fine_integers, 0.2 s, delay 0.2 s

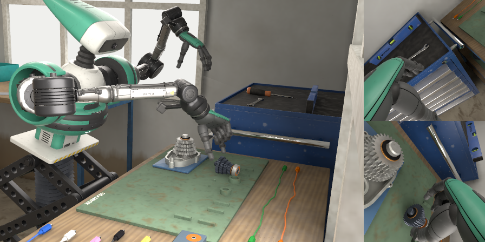R 631 -83 68, 37 -5 -93, 14 99 1, 42, tips 15 8 124, 15 85 126, 7 44 74, -10 40 66, -21 39 59. L 379 330 266, 0 0 -100, -100 0 0, 96, tips 15 12 123, 21 -106 124, 4 -106 125, -13 -107 122, -28 -104 102. Base. Camera 962 -1169 422, -37 90 -23, 92 39 5
63110,-8331,6842,1965,27569,-302,4198,1490,764,12424,1501,8546,12553,666,4377,7418,-976,4012,6580,-2100,3926,5919,37916,32981,26570,22216,-22209,-2,9600,1504,1199,12309,2109,-10566,12423,401,-10620,12530,-1254,-10690,12154,-2815,-10437,10222,0,0,0

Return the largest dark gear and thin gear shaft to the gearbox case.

64002,-8416,4580,1975,27550,-299,4222,1499,786,12427,1505,8562,12553,617,4380,7460,-980,4010,6567,-2155,3924,5920,37933,32972,26564,22213,-22211,-2,9600,1504,1199,12309,2109,-10566,12423,401,-10620,12530,-1254,-10690,12154,-2815,-10437,10222,3,4,0
